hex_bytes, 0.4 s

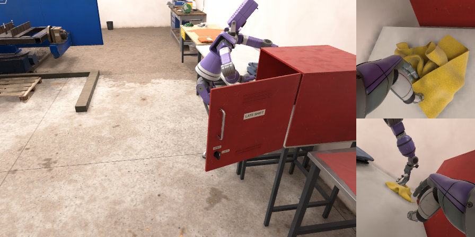R 660 835 2044, 63 77 10, 76 -64 12, 41, tips 15 19 124, 21 75 125, 4 75 125, -13 76 122. L 1014 889 2172, -38 90 24, -76 -45 47, 43, tips 15 -18 124, 21 -76 125, 4 -76 125, -13 -76 122. Base. Camera 1742, 0 50 87, 100 0 0

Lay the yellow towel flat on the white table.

80080080080080080092D8008008008008008008008008008008008007FD84487C79880E808A348007AB80080183080080081380080085B800800800800
